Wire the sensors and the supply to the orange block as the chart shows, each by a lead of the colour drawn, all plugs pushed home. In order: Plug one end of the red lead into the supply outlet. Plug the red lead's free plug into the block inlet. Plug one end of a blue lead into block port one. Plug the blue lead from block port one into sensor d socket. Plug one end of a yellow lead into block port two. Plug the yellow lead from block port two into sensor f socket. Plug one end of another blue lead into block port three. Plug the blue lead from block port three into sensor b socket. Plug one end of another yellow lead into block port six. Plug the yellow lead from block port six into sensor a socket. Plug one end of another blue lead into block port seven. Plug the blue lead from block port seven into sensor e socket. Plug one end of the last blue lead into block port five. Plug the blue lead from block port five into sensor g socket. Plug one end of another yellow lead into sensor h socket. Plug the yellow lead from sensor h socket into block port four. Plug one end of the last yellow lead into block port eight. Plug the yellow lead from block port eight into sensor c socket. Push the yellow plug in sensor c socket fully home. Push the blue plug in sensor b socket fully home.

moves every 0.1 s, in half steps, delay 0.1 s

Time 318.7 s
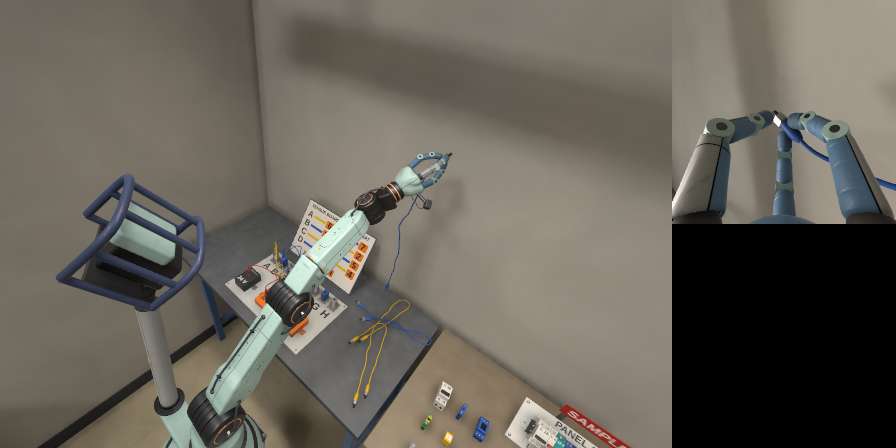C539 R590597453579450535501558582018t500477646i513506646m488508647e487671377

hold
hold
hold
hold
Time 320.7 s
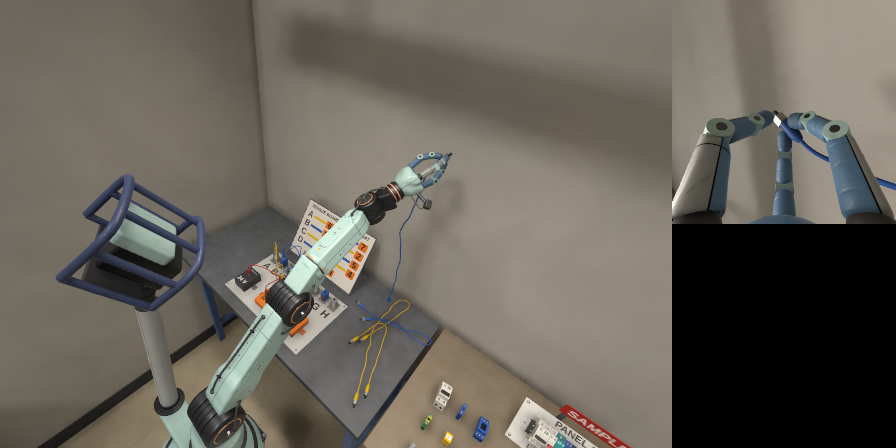C539 R590597453579450535501558582018t500477646i513506646m488508647e487671377

hold
hold
hold
hold
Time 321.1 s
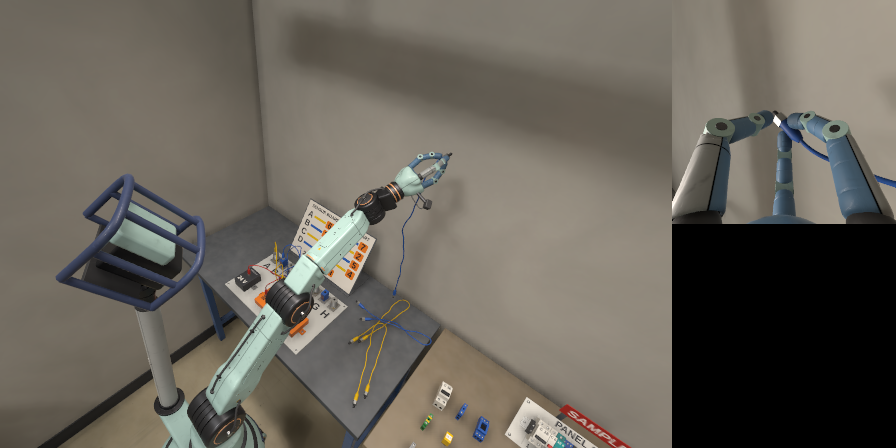C539 R590597453579450535501558582018t500477646i513506646m488508647e487671377

hold
hold
hold
hold
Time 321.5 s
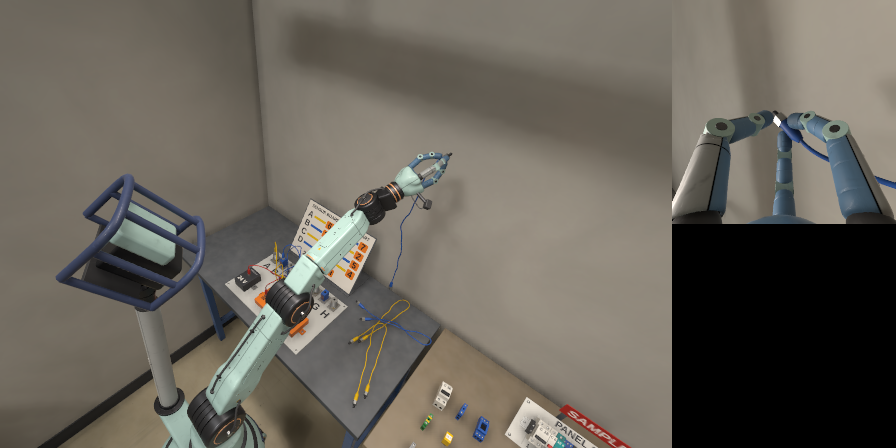C539 R590597453579450535501558582018t500477646i513506646m488508647e487671377

hold
hold
hold
hold
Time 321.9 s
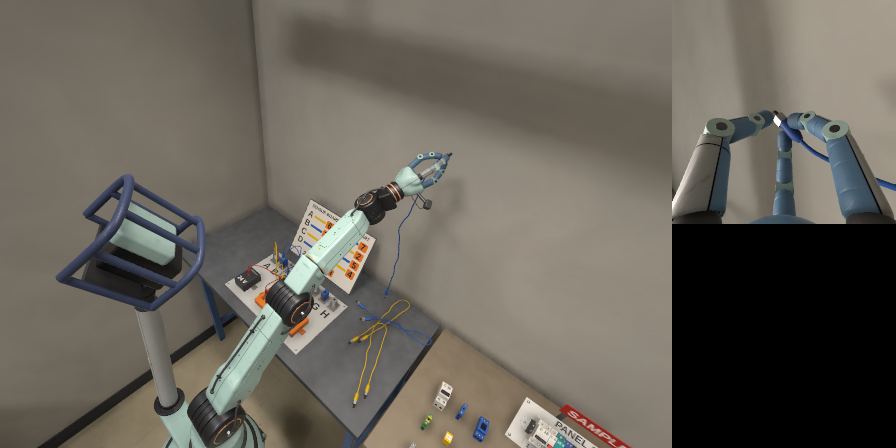C539 R590597453579450535501558582018t500477646i513506646m488508647e487671377

hold
hold
hold
hold
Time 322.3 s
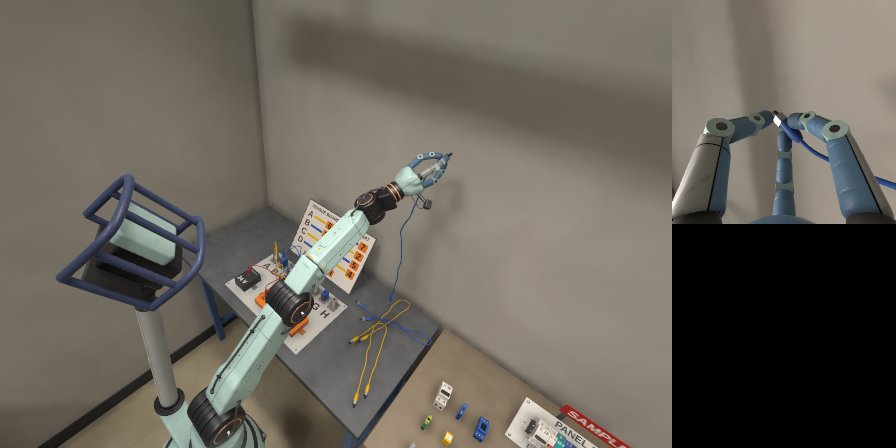C539 R590597453579450535501558582018t500477646i513506646m488508647e487671377

hold
hold
hold
hold
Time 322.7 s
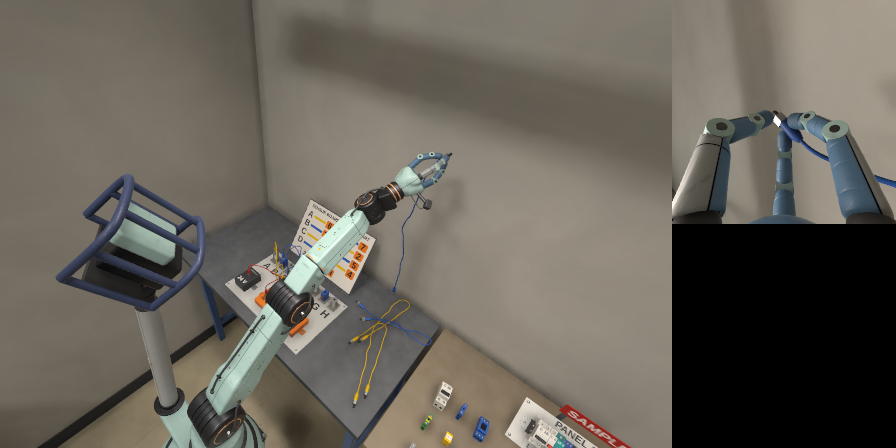C539 R590597453579450535501558582018t500477646i513506646m488508647e487671377

hold
hold
hold
hold
